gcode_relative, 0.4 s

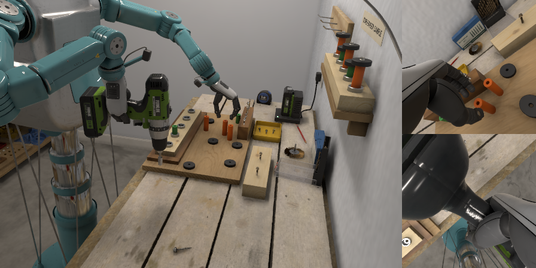R 346 -183 257, -8 73 -68, 7 -67 -74, 0, tips 15 58 109, 21 44 88, 5 37 78. L 557 235 108, 0 0 -100, -99 -13 0, 33, tips 15 -23 124, 22 -71 125, 4 -71 125. Base. Camera 748 -1034 648, -20 88 -44, 97 24 3

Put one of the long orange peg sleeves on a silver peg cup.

T2 G91 G1 X-0.1 Y-0.3 Z-22.3 A0.0 B0.0 C0.0 S33.4
